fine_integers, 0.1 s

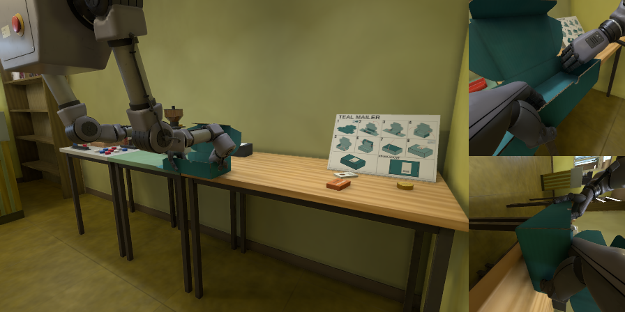R 585 -136 814, 77 -1 -64, 3 100 2, 4, tips 13 38 123, 21 57 125, 5 58 124, -12 59 121, -30 58 109. L 496 71 805, -13 -37 -92, -90 44 -5, 17, tips 15 -31 125, 22 -63 125, 5 -63 125, -12 -58 121, -31 -59 109. Base. Camera -335 -777 1110, 83 52 -21, 53 -85 -2
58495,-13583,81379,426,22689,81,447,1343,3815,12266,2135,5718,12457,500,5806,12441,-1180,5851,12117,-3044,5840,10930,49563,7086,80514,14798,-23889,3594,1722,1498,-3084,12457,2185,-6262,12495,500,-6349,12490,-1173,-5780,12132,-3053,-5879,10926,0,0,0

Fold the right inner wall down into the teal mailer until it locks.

57629,-13788,78944,178,22190,105,0,1640,5111,11870,2038,4963,12182,500,5447,12288,-1182,5682,12055,-3059,5710,10932,49246,7111,80400,14789,-23863,3569,2022,1498,-3184,12357,2185,-6262,12595,500,-6349,12590,-1173,-5780,12232,-3053,-5979,10926,-12,7,1
